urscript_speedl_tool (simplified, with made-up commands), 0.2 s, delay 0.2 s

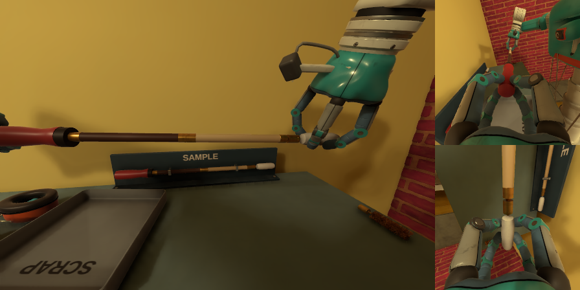R 169 49 245, -5 91 41, 64 -29 71, 24, tips 0 -18 122, 19 0 122, 0 19 122, -19 0 122. L -310 34 195, 99 -3 14, 10 -57 -82, 21, tips 0 14 121, 16 0 122, 0 -20 122, -18 0 122. Base. Camera 1094, 0 24 97, 100 0 0

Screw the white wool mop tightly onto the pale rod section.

right: speedl(in_tool([0.012, 0.013, -0.008, 0.10, -0.13, -0.02]), a=5)
right: rq_move(237)
right: set_thumb([0.000, 0.000, 0.000])
right: set_index([0.000, 0.000, 0.000])
right: set_middle([0.000, 0.000, 0.000])
right: set_ring([0.000, 0.000, 0.000])
left: speedl(in_tool([-0.005, 0.002, -0.001, -0.01, 0.01, 2.11]), a=5)
left: rq_move(242)
left: set_thumb([0.000, 0.000, 0.005])
left: set_index([0.000, 0.000, 0.005])
left: set_middle([0.000, 0.000, 0.000])
left: set_ring([0.000, 0.000, 0.000])
set_base([0.000, 0.000, 0.00])
